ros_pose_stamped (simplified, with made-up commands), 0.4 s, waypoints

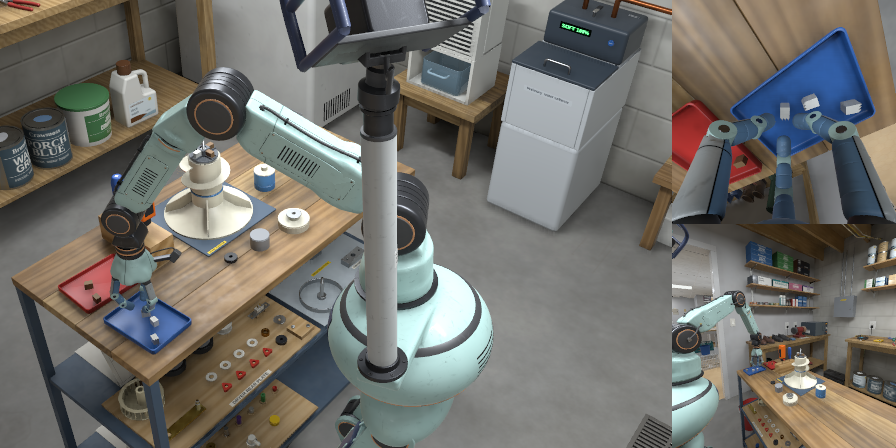R 511 133 825, 0 0 -100, -22 98 0, 24, tips 0 -20 146, 17 10 146, -17 10 146. Base. Camera -331 1098 2045, 29 -72 -63, -92 -40 3
pose: {position: {x: 0.5115, y: 0.1328, z: 0.8252}, orientation: {x: -0.109, y: 0.994, z: 0.000, w: 0.001}}
gripper: {position: 0.0239}
thumb: {thumb_x: 0.0000, thumb_y: -0.0203, thumb_z: 0.1465}
index: {index_x: 0.0173, index_y: 0.0102, index_z: 0.1464}
middle: {middle_x: -0.0170, middle_y: 0.0096, middle_z: 0.1463}
base: {forward: 0.0000, left: 0.0000, turn_left: 0.000}

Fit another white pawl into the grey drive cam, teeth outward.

pose: {position: {x: 0.5148, y: 0.1308, z: 0.8134}, orientation: {x: -0.109, y: 0.994, z: 0.000, w: 0.000}}
gripper: {position: 0.0241}
thumb: {thumb_x: 0.0000, thumb_y: -0.0210, thumb_z: 0.1466}
index: {index_x: 0.0173, index_y: 0.0103, index_z: 0.1463}
middle: {middle_x: -0.0167, middle_y: 0.0098, middle_z: 0.1465}
base: {forward: 0.0000, left: 0.0001, turn_left: 0.000}
